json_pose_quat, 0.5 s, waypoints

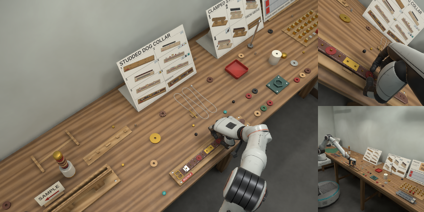R 384 -533 27, 5 -2 -100, 100 -4 5, 8, tips 24 44 155, 25 84 157, 9 64 89, -14 61 79, -31 59 72. Base. Camera 113 120 1361, 39 -36 -85, -68 -73 0
{"arm": {"position": [0.384, -0.533, 0.027], "rotation": [0.024, 0.720, 0.693, 0.011], "gripper": 0.008, "thumb": [0.024, 0.044, 0.155], "index": [0.025, 0.084, 0.157], "middle": [0.009, 0.064, 0.089], "ring": [-0.014, 0.061, 0.079], "little": [-0.031, 0.059, 0.072]}, "base": [0.000, 0.000, 0.000]}

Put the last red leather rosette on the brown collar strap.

{"arm": {"gripper": 0.013, "thumb": [0.024, 0.040, 0.155], "index": [0.025, 0.089, 0.157], "middle": [0.009, 0.064, 0.092], "ring": [-0.015, 0.061, 0.080], "little": [-0.030, 0.059, 0.073]}}
